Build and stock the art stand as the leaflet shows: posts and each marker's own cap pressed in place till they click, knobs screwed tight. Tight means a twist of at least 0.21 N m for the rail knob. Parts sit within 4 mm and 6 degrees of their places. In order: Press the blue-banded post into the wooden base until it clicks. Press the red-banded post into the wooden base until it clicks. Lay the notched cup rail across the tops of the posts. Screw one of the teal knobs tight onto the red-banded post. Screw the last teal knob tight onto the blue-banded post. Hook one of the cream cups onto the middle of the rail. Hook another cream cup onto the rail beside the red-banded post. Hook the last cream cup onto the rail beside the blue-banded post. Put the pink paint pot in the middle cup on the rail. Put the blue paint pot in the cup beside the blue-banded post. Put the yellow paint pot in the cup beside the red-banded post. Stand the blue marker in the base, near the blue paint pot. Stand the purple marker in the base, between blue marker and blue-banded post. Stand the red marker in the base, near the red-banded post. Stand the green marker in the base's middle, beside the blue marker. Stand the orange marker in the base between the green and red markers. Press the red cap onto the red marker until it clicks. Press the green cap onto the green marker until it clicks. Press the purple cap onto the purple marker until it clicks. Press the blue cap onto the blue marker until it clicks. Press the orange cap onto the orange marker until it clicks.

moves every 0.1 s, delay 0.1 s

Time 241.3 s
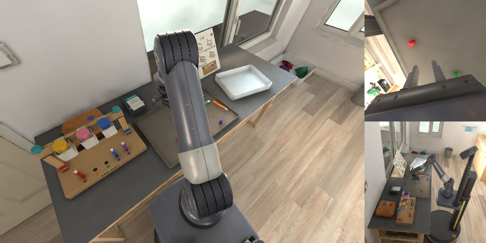C554 R495671385522595479437531571036e496552339

R541508547500511518500
R541509548502510518500
R540510548504508516500
R541511548505507513500
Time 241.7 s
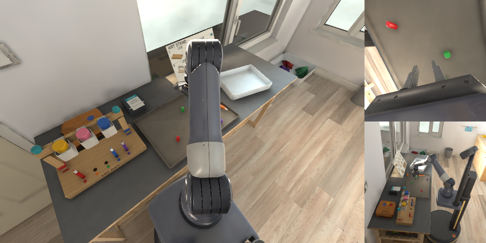C554 R513675406493597477443515581036e514563351

R538512545506505509500
R533513538505504506500
R526513530504502503500
R519512522502501501500
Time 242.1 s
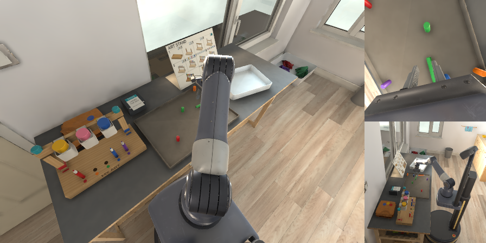C554 R529680424479597485448502585036e528579359

R511511514
R507512508
R504508504501500500500
hold
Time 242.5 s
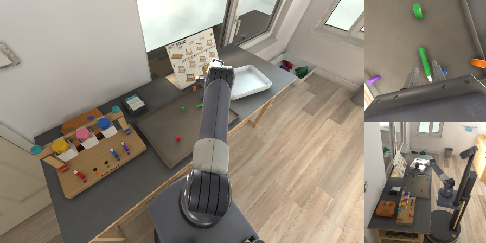C554 R534686430478597486448501586036e532591363

hold
hold
hold
R499499499
R498499498
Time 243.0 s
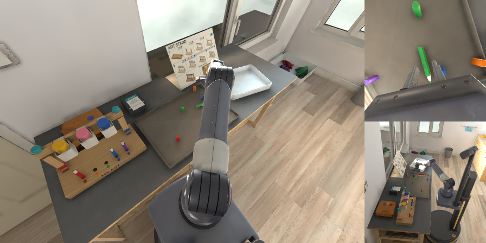C554 R534686430478597486448500586036e532591363

hold
hold
R500501499500500500495
R501509498
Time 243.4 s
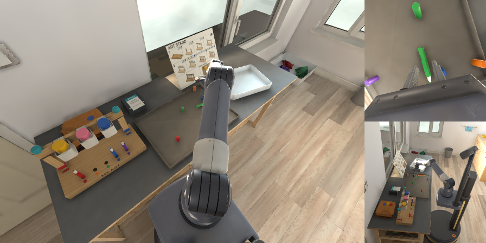C554 R533686430478597486448500586036e532591363

R501518497
R501520497
R500517498
R500509499
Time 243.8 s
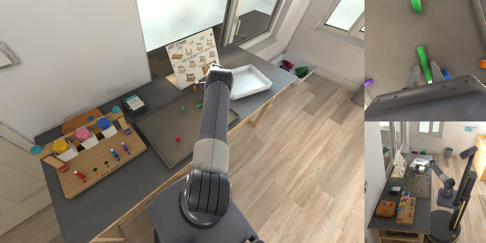C554 R534693429478597486448500586031e533595364

hold
R500499499
R500499499500501500477
hold
